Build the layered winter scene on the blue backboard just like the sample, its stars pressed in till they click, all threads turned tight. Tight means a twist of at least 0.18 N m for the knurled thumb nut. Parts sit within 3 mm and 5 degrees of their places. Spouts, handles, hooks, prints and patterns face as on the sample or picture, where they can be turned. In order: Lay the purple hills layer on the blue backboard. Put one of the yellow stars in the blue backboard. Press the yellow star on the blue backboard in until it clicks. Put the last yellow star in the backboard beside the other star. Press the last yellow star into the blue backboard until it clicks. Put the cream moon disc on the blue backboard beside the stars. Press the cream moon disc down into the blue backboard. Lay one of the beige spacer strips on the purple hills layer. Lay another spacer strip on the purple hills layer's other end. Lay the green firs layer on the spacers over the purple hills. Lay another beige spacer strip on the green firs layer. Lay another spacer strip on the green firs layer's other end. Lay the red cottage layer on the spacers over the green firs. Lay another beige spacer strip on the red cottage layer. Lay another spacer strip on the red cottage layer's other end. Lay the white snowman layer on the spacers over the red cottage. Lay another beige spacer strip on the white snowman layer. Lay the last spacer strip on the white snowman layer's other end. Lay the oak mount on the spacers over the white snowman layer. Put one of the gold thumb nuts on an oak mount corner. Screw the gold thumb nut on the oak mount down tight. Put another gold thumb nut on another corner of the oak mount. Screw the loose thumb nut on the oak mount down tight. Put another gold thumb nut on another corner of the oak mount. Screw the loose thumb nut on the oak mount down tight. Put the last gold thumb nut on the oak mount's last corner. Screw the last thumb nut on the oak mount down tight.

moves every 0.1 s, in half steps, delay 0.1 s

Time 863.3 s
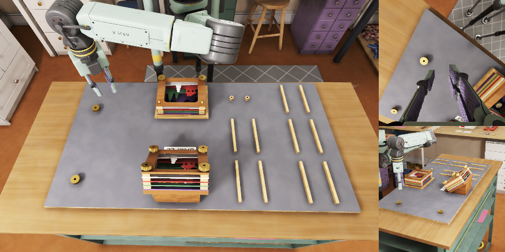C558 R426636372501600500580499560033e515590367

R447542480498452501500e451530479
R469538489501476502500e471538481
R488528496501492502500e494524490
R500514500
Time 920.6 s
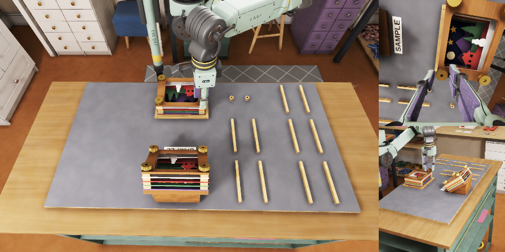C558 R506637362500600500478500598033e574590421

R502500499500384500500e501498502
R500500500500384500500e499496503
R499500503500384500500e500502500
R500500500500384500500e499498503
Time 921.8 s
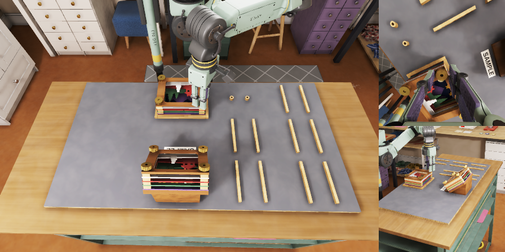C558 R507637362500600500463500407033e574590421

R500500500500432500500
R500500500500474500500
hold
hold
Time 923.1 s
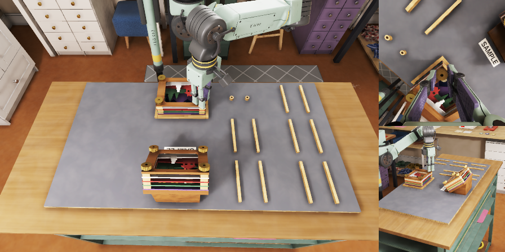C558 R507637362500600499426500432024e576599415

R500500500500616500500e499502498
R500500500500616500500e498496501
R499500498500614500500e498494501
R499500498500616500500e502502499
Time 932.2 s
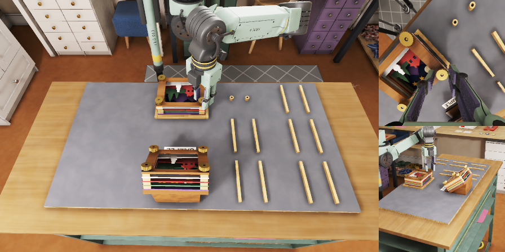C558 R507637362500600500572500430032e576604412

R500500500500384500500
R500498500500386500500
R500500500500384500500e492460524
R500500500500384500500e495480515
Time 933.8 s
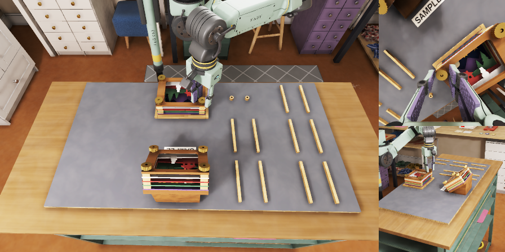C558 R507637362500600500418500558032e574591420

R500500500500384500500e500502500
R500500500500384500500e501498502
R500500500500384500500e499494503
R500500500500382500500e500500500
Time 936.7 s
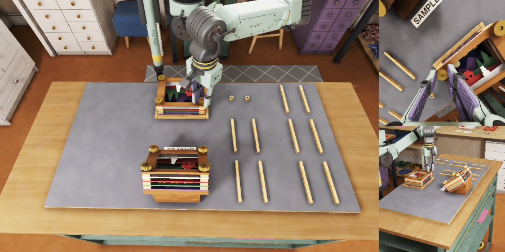C558 R507638362500600500435500576023e576599416

R498500501500618500500e501504497
R498500501500616500500e500498500
R498500501500616500500e500500500
R500500500500616500500e500500500
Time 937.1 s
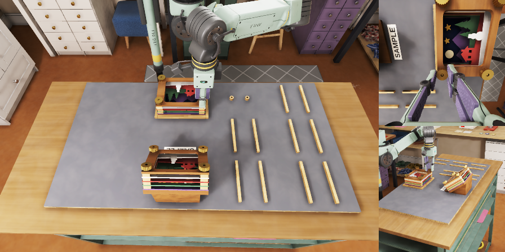C558 R507638362500600500514500599023e576599415

R500500500500616500500e499496503
R500500500500618500500e500500500
R500500500500614500500e499502498
R500500500500614500500e499496503
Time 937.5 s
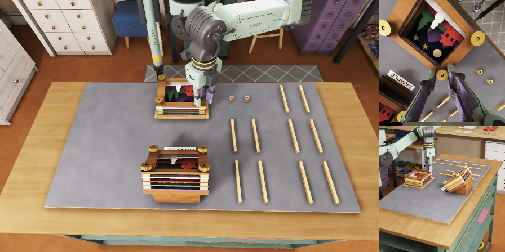C558 R506638362500600500583500555023e576599415

R500500500500602500500e502504499
R500500500500588500500e501504497
R500500500500572500500e497496499
R502500499500560500500
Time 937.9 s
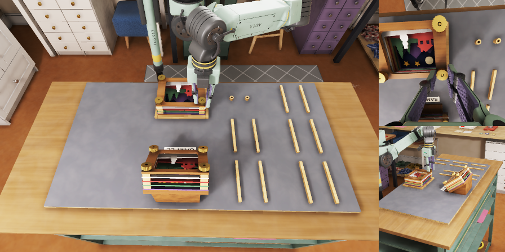C558 R506638362500600500599500484024e576599415

R501500497499536498500
R499500498
hold
hold
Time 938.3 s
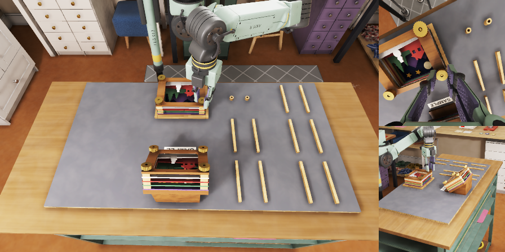C558 R507638362500600500591500458024e576600415

R499500498500520500500
R499500498500536500500
R499500498498526501500
R499500498498510501500
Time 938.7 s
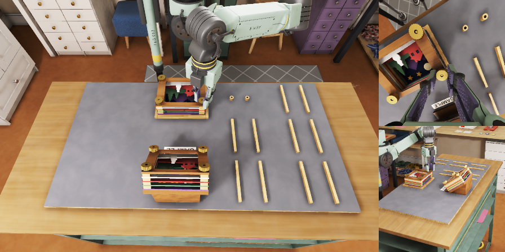C558 R507638362500600500585500447023e576602413

hold
R499500498500502500500
R499500498500502500510
R499500498500502500508
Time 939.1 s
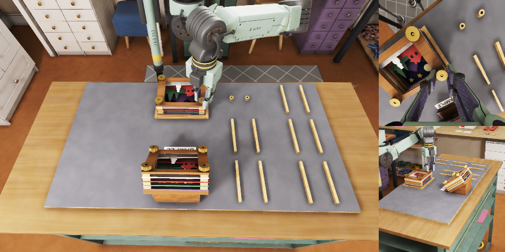C558 R507638362500600500582500443023e576603413

hold
hold
hold
hold
R500488500
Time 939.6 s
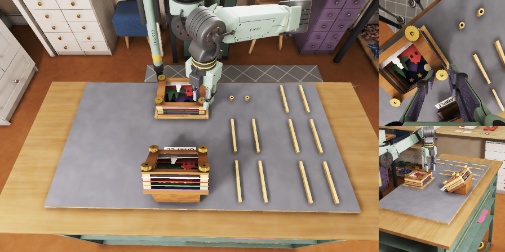C558 R507638362500600500582500443032e576603413

R500472500e495480503
R500446500e490466504
R500426500
R498420501
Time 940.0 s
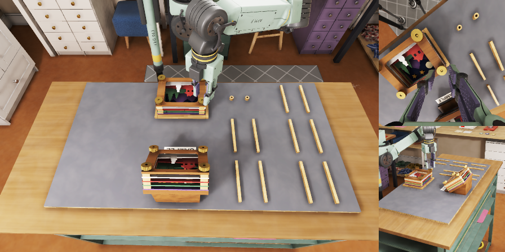C558 R507629362500600500582500443032e575599413

R498428501
R500448500
R500468500
hold
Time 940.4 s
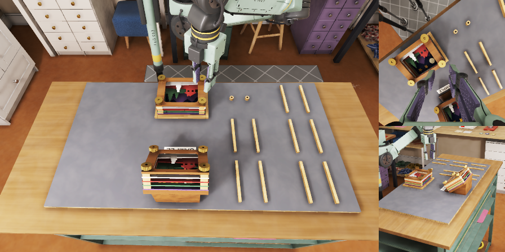C558 R507616362500600500582500443032e572592412

R500496500
hold
hold
hold
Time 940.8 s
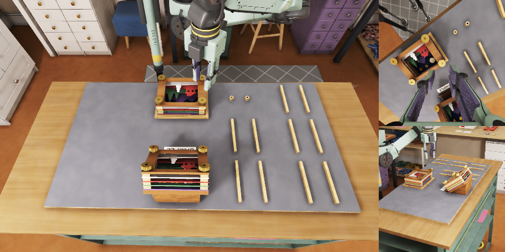C558 R507615362500600500582500443032e571591412

hold
hold
hold
hold
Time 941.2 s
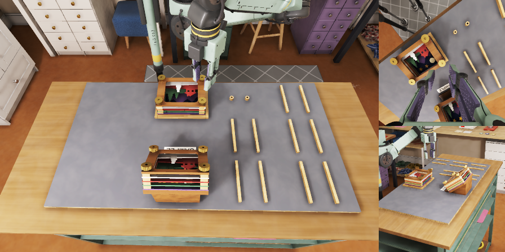C558 R507615362500600500582500443032e571591412

done
